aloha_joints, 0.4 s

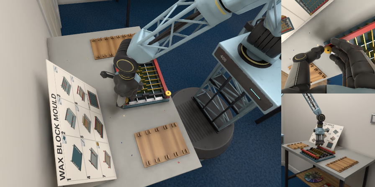R joints -16 39 -33 116 37 35 93, 636 -110 876, 0 0 -100, -71 -70 0, 22, tips 0 -24 176, 30 16 177, 0 21 179, -30 16 177. Torso joints 505. Camera 836 243 1610, -32 -40 -86, -88 46 11
[-0.274, 0.689, -0.578, 2.019, 0.642, 0.615, 1.621, 0.14, 0.000, -0.024, 0.176, 0.030, 0.016, 0.177, 0.000, 0.021, 0.179, -0.030, 0.016, 0.177, 0.505]

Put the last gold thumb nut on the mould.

[-0.266, 0.689, -0.570, 2.014, 0.633, 0.622, 1.604, 0.16, 0.000, -0.025, 0.176, 0.030, 0.018, 0.177, 0.000, 0.022, 0.179, -0.030, 0.018, 0.177, 0.505]
